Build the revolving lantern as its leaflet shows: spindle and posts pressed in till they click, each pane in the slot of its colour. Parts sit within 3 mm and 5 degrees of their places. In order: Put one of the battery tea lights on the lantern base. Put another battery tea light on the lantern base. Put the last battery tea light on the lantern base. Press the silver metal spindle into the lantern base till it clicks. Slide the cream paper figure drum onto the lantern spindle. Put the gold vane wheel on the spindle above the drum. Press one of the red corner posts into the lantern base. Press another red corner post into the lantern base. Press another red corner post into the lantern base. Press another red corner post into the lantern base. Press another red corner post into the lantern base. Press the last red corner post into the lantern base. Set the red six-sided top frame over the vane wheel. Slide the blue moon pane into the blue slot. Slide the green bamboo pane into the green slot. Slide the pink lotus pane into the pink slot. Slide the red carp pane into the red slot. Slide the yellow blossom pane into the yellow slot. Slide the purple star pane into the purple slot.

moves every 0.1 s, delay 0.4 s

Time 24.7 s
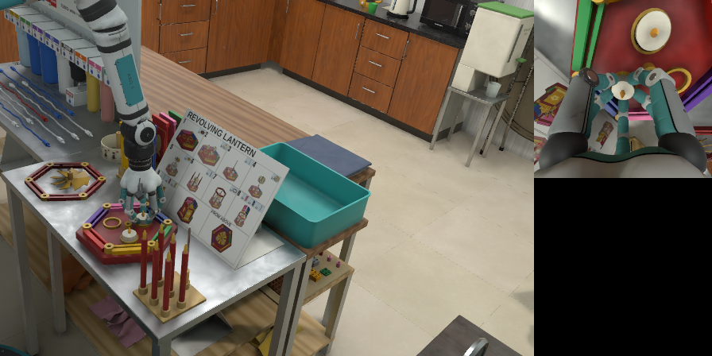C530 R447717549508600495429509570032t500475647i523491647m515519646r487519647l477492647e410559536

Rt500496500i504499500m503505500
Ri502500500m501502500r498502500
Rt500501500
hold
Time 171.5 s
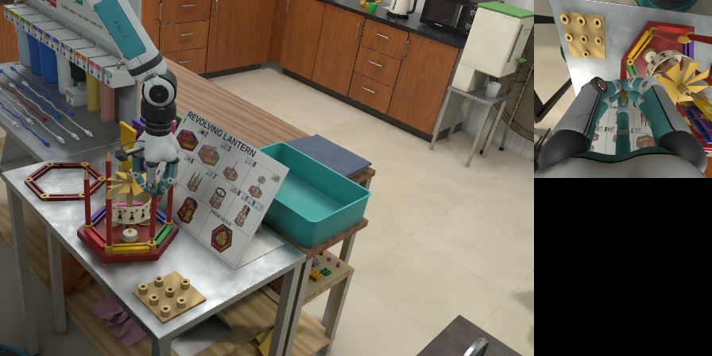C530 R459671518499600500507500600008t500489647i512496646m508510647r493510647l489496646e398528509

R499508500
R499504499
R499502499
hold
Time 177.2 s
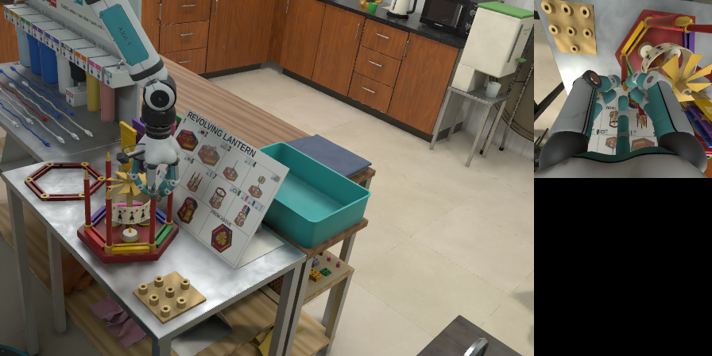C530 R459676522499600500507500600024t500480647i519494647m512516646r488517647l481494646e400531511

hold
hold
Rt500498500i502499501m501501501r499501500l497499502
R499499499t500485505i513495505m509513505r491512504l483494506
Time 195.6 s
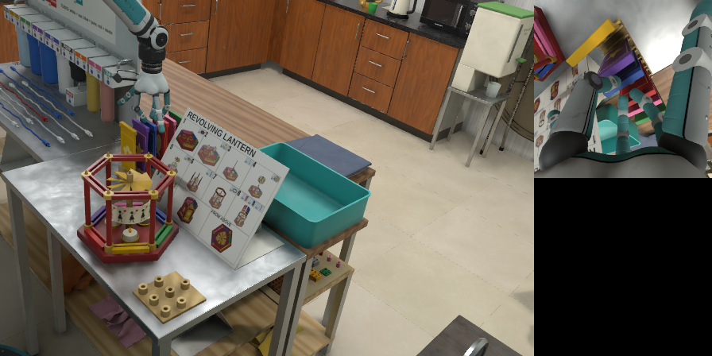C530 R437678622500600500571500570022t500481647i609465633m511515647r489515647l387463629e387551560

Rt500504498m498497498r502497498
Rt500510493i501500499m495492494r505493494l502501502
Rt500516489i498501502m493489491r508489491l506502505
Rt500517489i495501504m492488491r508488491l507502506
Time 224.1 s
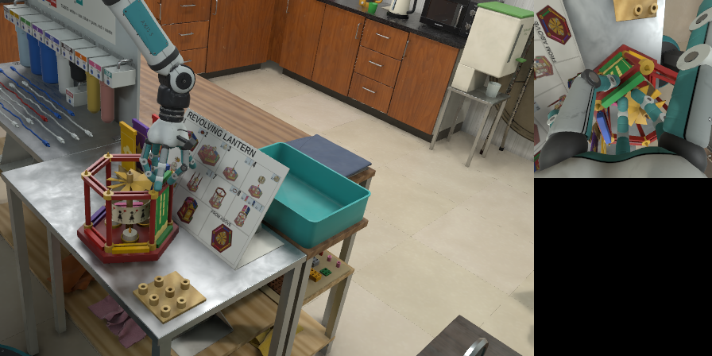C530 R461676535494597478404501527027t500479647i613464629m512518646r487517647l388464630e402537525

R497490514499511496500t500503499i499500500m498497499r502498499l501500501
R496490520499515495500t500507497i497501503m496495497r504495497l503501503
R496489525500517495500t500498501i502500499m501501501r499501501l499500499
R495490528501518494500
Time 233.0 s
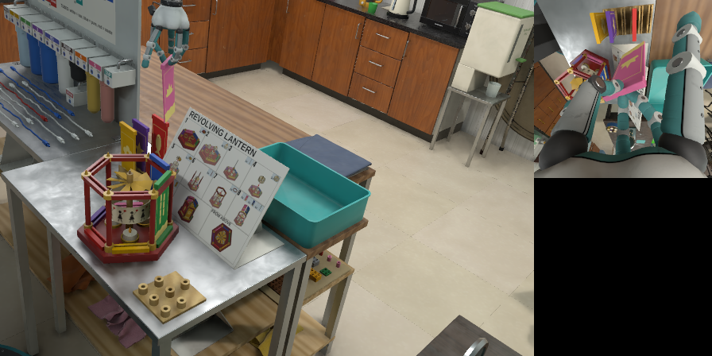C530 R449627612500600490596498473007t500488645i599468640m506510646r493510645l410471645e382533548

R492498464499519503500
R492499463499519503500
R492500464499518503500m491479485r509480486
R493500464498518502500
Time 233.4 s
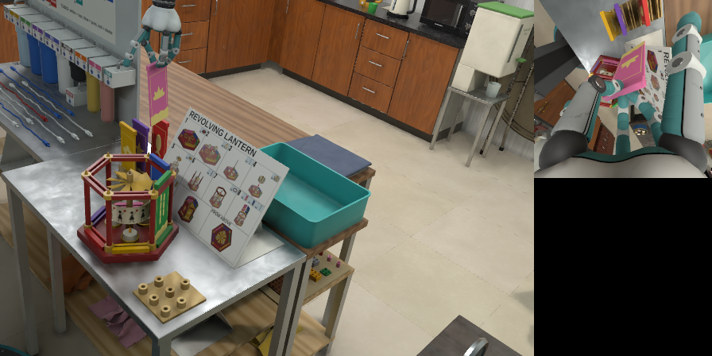C530 R444625597493599492583501444007t500488645i599468640m506510646r493510645l410471645e378523537

R493500465498519502500
R493500467498519503500
R493501469498517503500
R494501473498515502500
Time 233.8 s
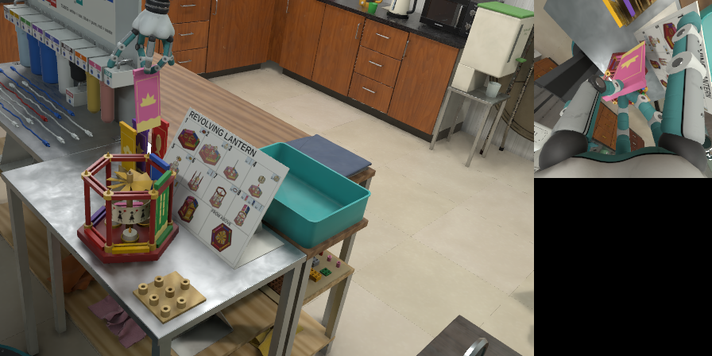C530 R440625584488599494567503426007t500488645i599468640m506510646r493510645l410471645e376519531

R495501478498514501500
R496501483498512501500
R497502488498509501500
R499504492498506500500
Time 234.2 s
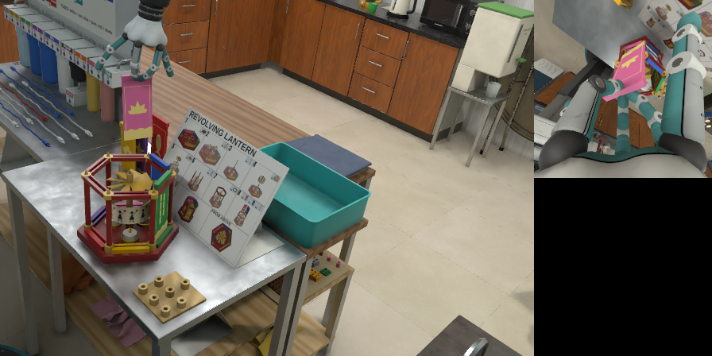C530 R436626569482598495542503409007t500488645i599468640m506509646r493509645l410471645e372514523

R499509495499503500500
R499510498
R499508499
R500505499
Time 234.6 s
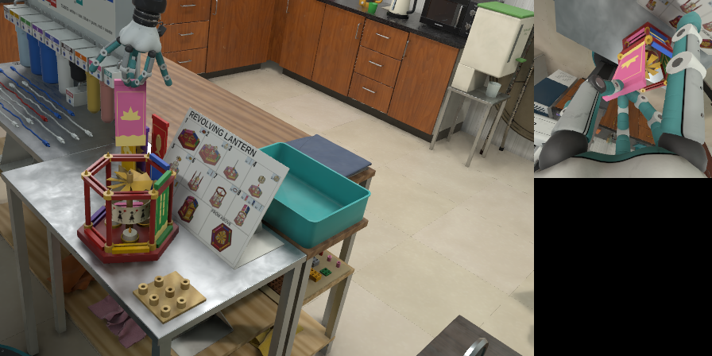C530 R435627563480598496526501404007t500488645i599468640m506509646r493509645l410471645e372513521

hold
R499500499
R499500499
hold
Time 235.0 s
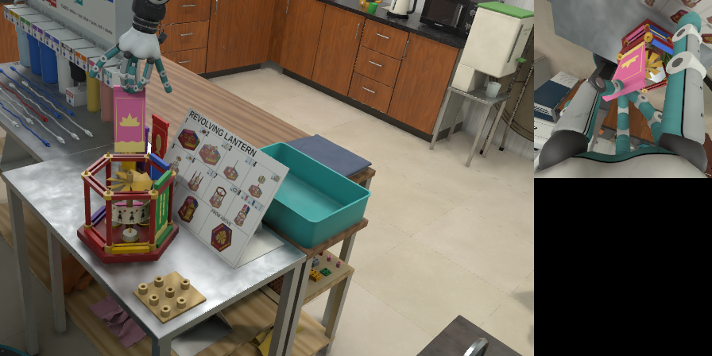C530 R435630563480598496525501403007t500488645i599468640m506509646r493509645l410471645e373514522

hold
Rm491479485r508480486
hold
hold
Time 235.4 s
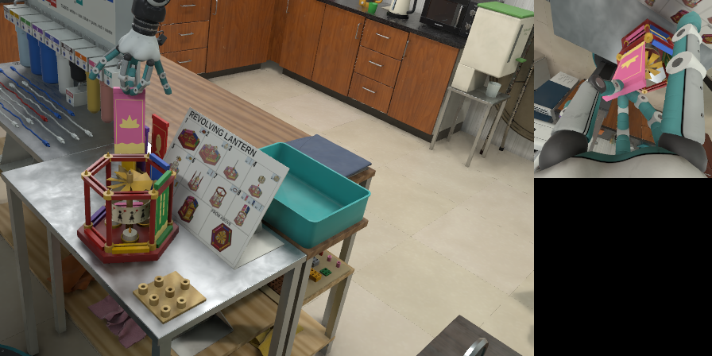C530 R434631563480598496525501403007t500488645i599468640m506509646r493509645l410471645e373514522

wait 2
R499501500500500501500
R499503500
R499504499499500501500
R500505499
R500505499
R499504499
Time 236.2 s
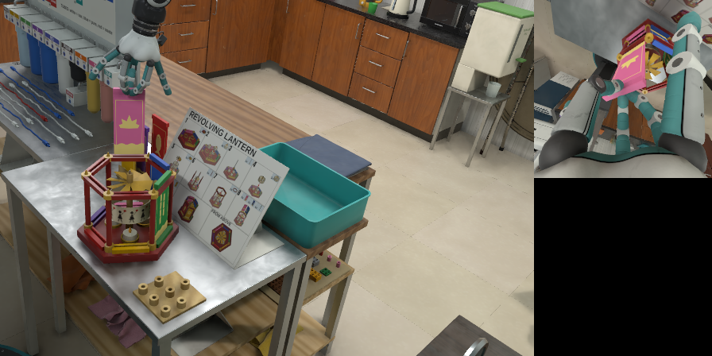C530 R434632563479598495525501403007t500488646i599468640m506509646r493509645l410471645e374515522

hold
hold
hold
R500503499
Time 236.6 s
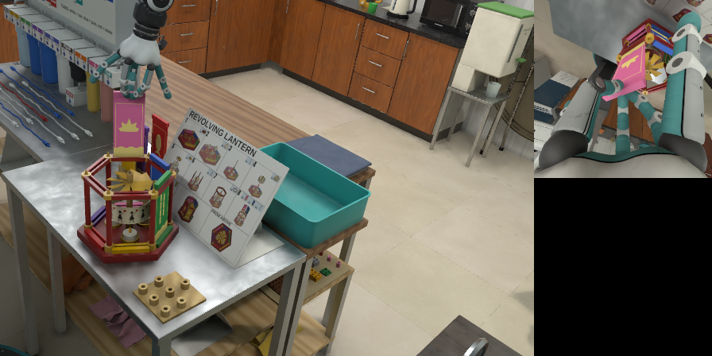C530 R434634563479598495525500403007t500488646i599468640m506509646r493509645l410471645e375516523

R500508499m492479485r507480486
R500517499
R500526499
R499535499
R499539499
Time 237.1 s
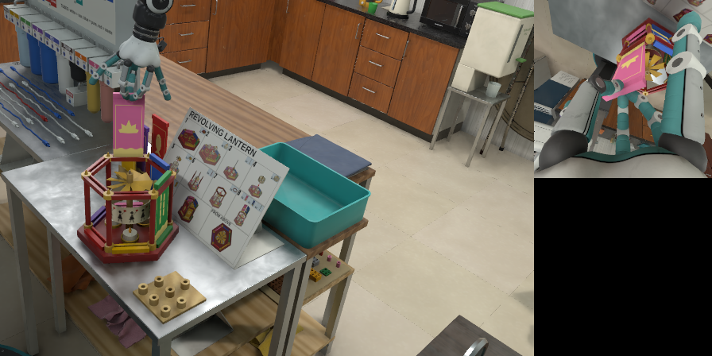C530 R434636563479598495525500403007t500488646i599468640m506509646r493509645l410471645e376516524

R499540498
R499537498
R499532498
R500527499
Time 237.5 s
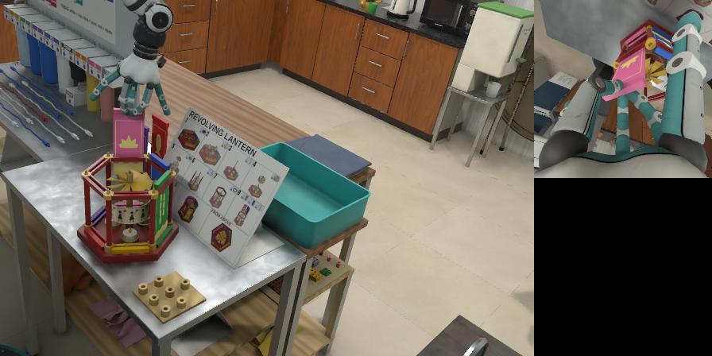C530 R434650563478597494525500403007t500488646i599468640m506509645r493509645l410471645e383521527

R500521499
R500516499
R499510499
R499506499
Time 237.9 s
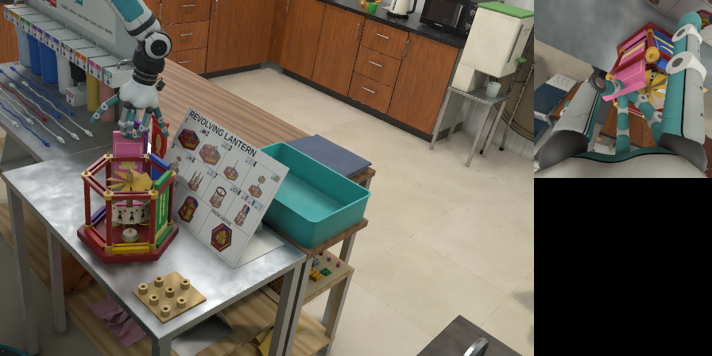C530 R434665563478597494525500403007t500488646i599468640m506509645r493509645l410471645e389528531

hold
R499501499
hold
hold
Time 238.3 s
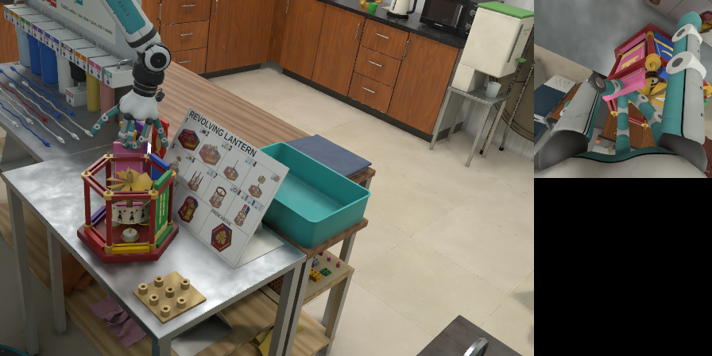C530 R434670563479598495525500403007t500488646i599468640m506509645r493509645l410471645e392531533

Rt500525482m493478485r506480487l501500500
hold
R500499499
R500501499
R500503499
R500504499
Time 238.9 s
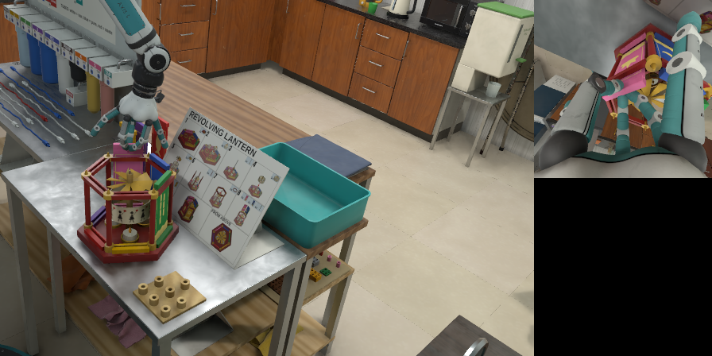C530 R434671563479598495525500403007t500488646i599468640m507509645r493509645l411471645e392531533

R500504500
R500505499
R499505499
R499505499
R499505499
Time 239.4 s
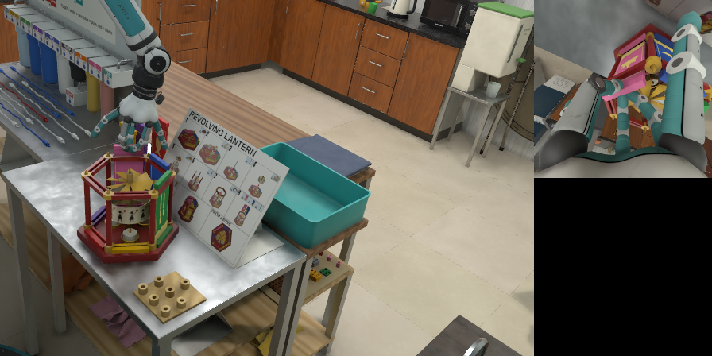C530 R434672563478598495525500403007t500488646i599468640m507509645r493509645l411471645e393532533

R500504499
R500503499
hold
R499500499
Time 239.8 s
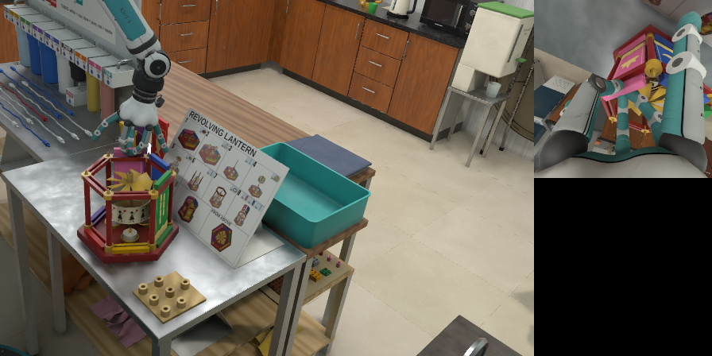C530 R434675563479598495525500403007t500488646i599468640m507509645r493509645l411471645e394534534

hold
hold
Rt500513492m496489494r504490494
Rt500499500m500499500r500499500
Rm500501500r499500500
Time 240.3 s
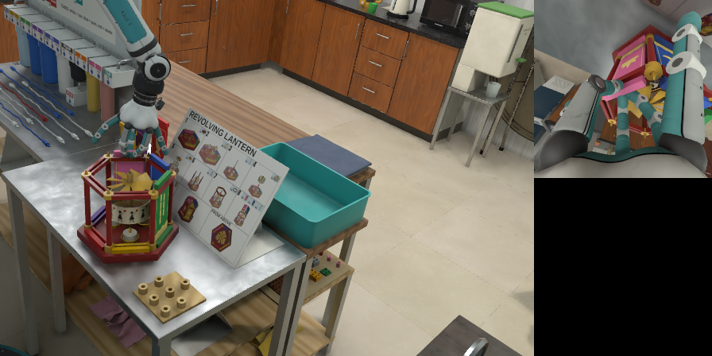C530 R435676563479598495525500403008t500487646i599468640m506509645r493509645l411471645e394534534

Rm501501500r499501500
Rt500500499
Ri501500499m502501500r499501499l498500499
Rt500496499i502499499m505505500r497504499l497499499
Rt500493500i507498494m507508501r495507500l487496493
Ri508497494m507509502r496506501l484495491
Rt500497501i508497493m505506502l485495490
Ri508497493m501501501l489496492
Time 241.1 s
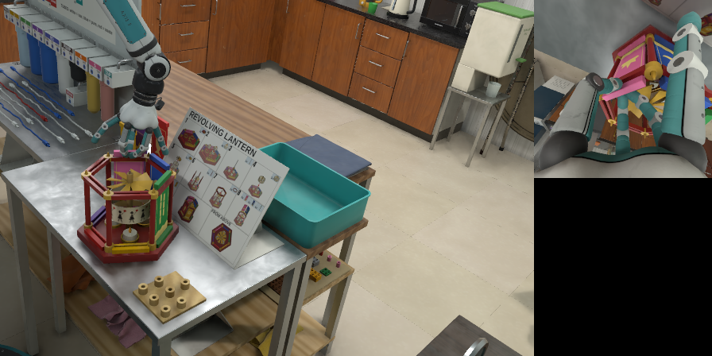C530 R434676563479598495525500403013t500484646i600468640m507511645r491512645l410471644e394534534

Ri505499496m499499500r500500501l495498496
Ri504499497l496499497
Ri504499497l497499497
Ri504499496
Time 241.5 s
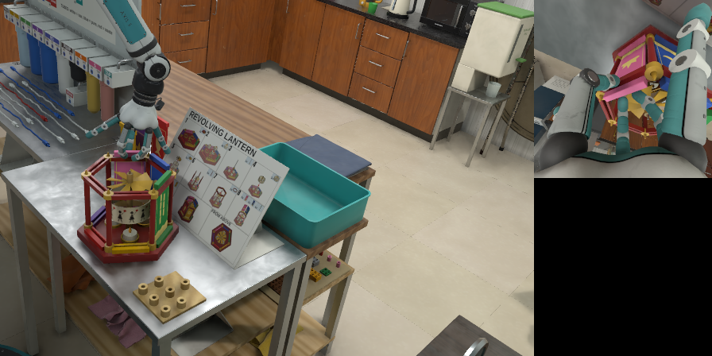C530 R434676563479598495525500403029t500478646i606465635m514519647r487517646l392465634e394534534

R499498499i504499496
R499496499
R500493499
R500490499t500503500m498497500r502498500
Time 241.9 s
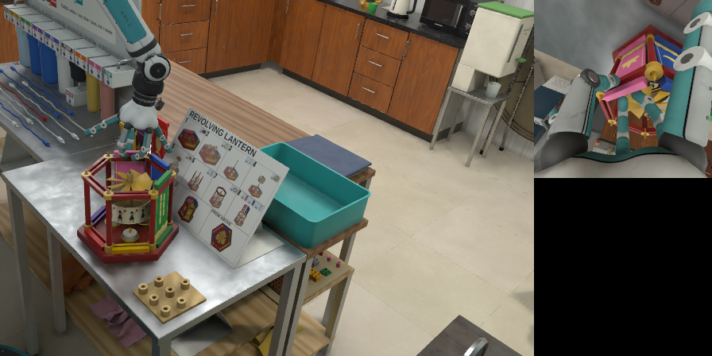C530 R434676563479598495525500403027t500478646i610464632m513518646r487517647l388464630e394534534

R499488500501498500500t500504498i499500501m498497498r503496498l501500501
R499488501502494500500t500501500i500499500m500499500r501499500l499500500
R500489504502490500500t500501499i500500501m499499499r501498499
R501491508503487500500t500507497i496501503m496495498r504495497l502501502
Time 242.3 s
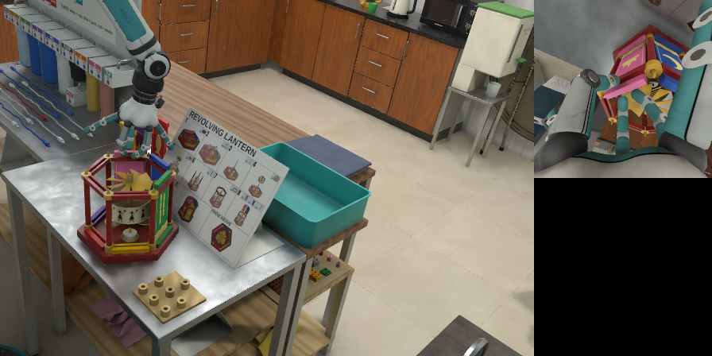C530 R435674563479598495525500403027t500478646i613464629m513518646r487517647l388463629e394533534

R502492511504484500500t500499501i499500500m501501501r500500501l500500499
R502492513504482499500t500502499i500500499m499498499r502498499l501500500
R501492515504482499500t500497503i504499496m502502502r498503502l498499498
R501493518504482499500t500498501i504499496m501501501l498499498
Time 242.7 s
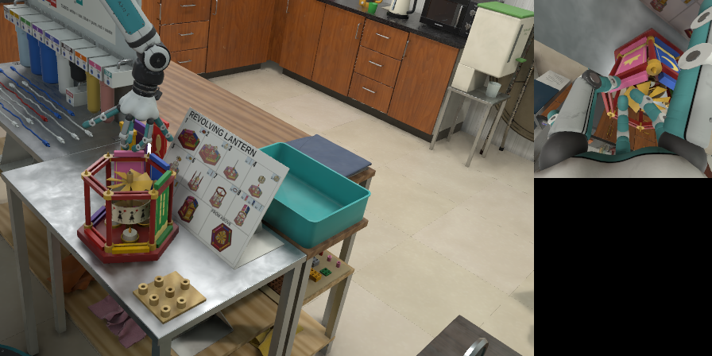C530 R435669565480598495538503407018t500483645i612464630m510514645r490514645l388464630e391531533

R502494519504482499500
R502496520504482499500t500499500l496499496
R502497521504482499500
R501499522504482499500i504499496
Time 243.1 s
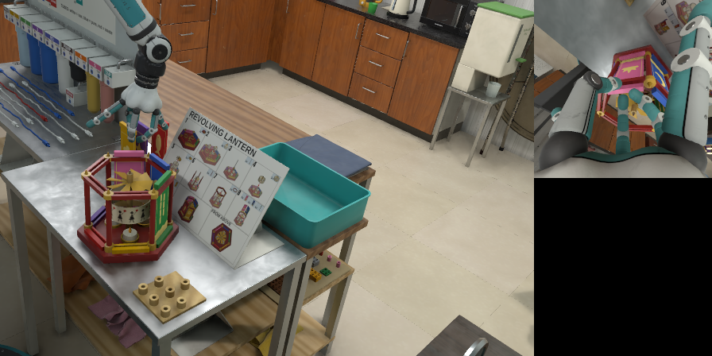C530 R436667572482598496561507421020t500482646i608465634m511515646r490514646l391464632e389530536

R501499523503482499500
R502499524503482498500
R502500525503481498500
R502501524503481499500i504499497
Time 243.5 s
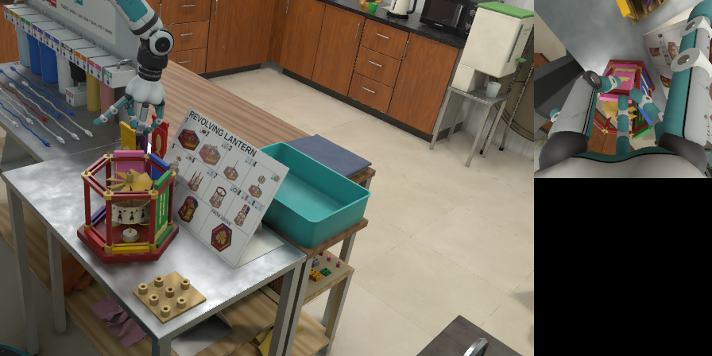C530 R437666581485599496580510441021t500481646i608465634m511515646r489515647l390464632e389532539

R502501524503482499500
R502501524504482498500
R502501525503482498500i503499497
R502502524503482499500
